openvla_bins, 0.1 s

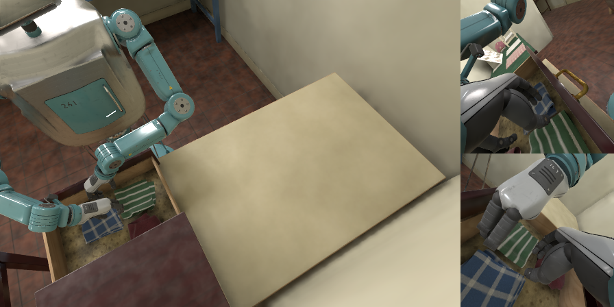R -431 215 913, 4 46 89, 89 -42 18, 34, tips 15 22 124, 21 72 125, 4 71 125. L -468 138 955, 4 46 89, 85 -48 21, 34, tips 15 -22 124, 21 -71 125, 4 -71 125. Base. Camera 1005, -3 -46 -89

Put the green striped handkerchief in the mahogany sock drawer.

127 122 115 129 133 139 91 128 128 128 128 128 128 128 128 128 138 116 118 128 122 118 92 128 128 128 128 128 128 128 128 128 128 128 128
